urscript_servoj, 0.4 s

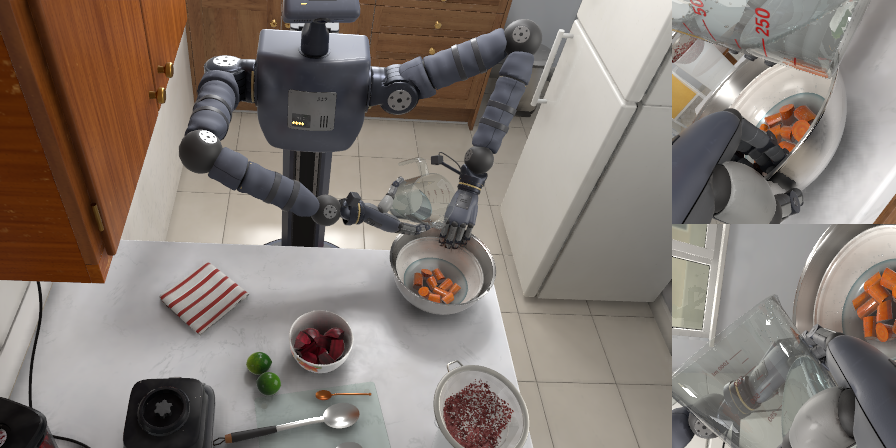R joints 98 6 -115 95 -128 -19 -21, 380 253 223, -66 74 15, 60 63 -49, 96, tips 14 -8 123, 20 121 113, 3 112 123, -13 111 118, -28 111 98. L joints 3 123 -43 134 129 9 -32, 382 361 85, 17 -7 -98, -91 37 -18, 11, tips 15 -34 124, 21 -59 126, 4 -60 125, -12 -60 122, -27 -56 110. Torso joints 733. Camera 1410 -29 1235, -68 7 -73, 2 100 8
servoj([1.7032, 0.1058, -2.0043, 1.6600, -2.2339, -0.3360, -0.3605]) # right
rq_move(0) # right
set_thumb([0.014, -0.008, 0.123]) # right
set_index([0.020, 0.121, 0.113]) # right
set_middle([0.003, 0.112, 0.123]) # right
set_ring([-0.013, 0.111, 0.118]) # right
set_little([-0.028, 0.111, 0.098]) # right
servoj([0.0601, 2.1507, -0.7573, 2.3471, 2.2493, 0.1500, -0.5592]) # left
rq_move(227) # left
set_thumb([0.015, -0.034, 0.124]) # left
set_index([0.021, -0.059, 0.126]) # left
set_middle([0.004, -0.060, 0.125]) # left
set_ring([-0.012, -0.060, 0.122]) # left
set_little([-0.027, -0.056, 0.110]) # left
set_torso([0.733])

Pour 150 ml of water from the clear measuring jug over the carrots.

servoj([1.6496, 0.2485, -1.9635, 1.7525, -2.3022, -0.3356, -0.5337]) # right
rq_move(2) # right
set_thumb([0.017, 0.013, 0.126]) # right
set_index([0.021, 0.113, 0.116]) # right
set_middle([0.004, 0.097, 0.125]) # right
servoj([0.0564, 2.1535, -0.7523, 2.3461, 2.2542, 0.1436, -0.5557]) # left
set_thumb([0.015, -0.033, 0.124]) # left
set_index([0.021, -0.060, 0.126]) # left
set_middle([0.004, -0.061, 0.125]) # left
set_ring([-0.012, -0.061, 0.122]) # left
set_little([-0.027, -0.057, 0.110]) # left
